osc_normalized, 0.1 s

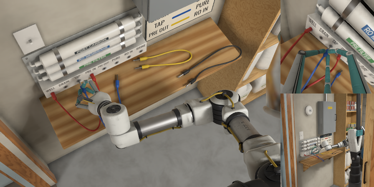R 684 58 882, 80 10 -59, 19 -98 9, 10, tips 0 -13 199, 7 4 197, -10 8 199. Base. Camera 61 162 2092, 37 -21 -90, -49 -87 0

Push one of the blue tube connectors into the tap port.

[0.015, -0.003, -0.002, 0.000, 0.000, 0.000, 1.00, 0.000, 0.000, 0.000, 0.000, 0.000, 0.000, 0.000, 0.000, 0.000, 0.000, 0.000, 0.000]
